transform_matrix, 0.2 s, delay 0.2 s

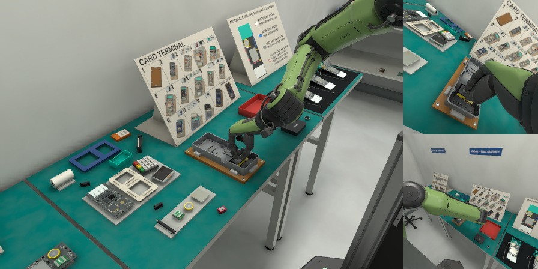R 247 -411 862, 1 -1 -100, 24 -97 2, 4, tips 15 36 124, 24 54 126, 6 56 125, -10 40 66. Base. Camera 783 102 1443, -50 -65 -57, -79 61 0
matrix: 0.971 0.240 0.007 0.247 0.241 -0.971 -0.015 -0.411 0.003 0.016 -1.000 0.862; gripper: 0.004; thumb: 0.015 0.036 0.124; index: 0.024 0.054 0.126; middle: 0.006 0.056 0.125; ring: -0.010 0.040 0.066
base: 0.000 0.000 0.000

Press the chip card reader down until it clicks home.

matrix: 0.971 0.241 0.008 0.247 0.241 -0.970 -0.016 -0.411 0.004 0.017 -1.000 0.861; gripper: 0.000; thumb: 0.015 0.044 0.124; index: 0.024 0.049 0.125; middle: 0.006 0.051 0.125; ring: -0.010 0.041 0.066
